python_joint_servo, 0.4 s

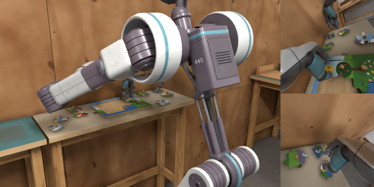R joints 87 61 -74 122 38 -101 105, 652 -336 89, 2 -2 -100, 65 -76 3, 34, tips 22 31 154, 33 85 155, 9 85 155. L joints 80 30 -69 104 60 -59 8, 673 -91 40, 0 -6 -100, -51 86 -6, 40, tips 21 -25 153, 34 -85 154, 9 -85 154. Torso joints 479. Base. Camera -664 705 552, 79 -53 -31, -56 -83 -1
right.servo_j([1.510, 1.073, -1.297, 2.125, 0.663, -1.763, 1.826])
right.gripper.move(0.034)
right.move_thumb(0.022, 0.031, 0.154)
right.move_index(0.033, 0.085, 0.155)
right.move_middle(0.009, 0.085, 0.155)
left.servo_j([1.393, 0.525, -1.198, 1.814, 1.042, -1.034, 0.140])
left.gripper.move(0.040)
left.move_thumb(0.021, -0.025, 0.153)
left.move_index(0.034, -0.085, 0.154)
left.move_middle(0.009, -0.085, 0.154)
torso.move(0.479)
base.move(0.000, 0.000, 0.000)

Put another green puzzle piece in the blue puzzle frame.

left.servo_j([1.418, 0.535, -1.178, 1.841, 1.071, -1.065, 0.145])
left.gripper.move(0.035)
left.move_thumb(0.021, -0.030, 0.154)
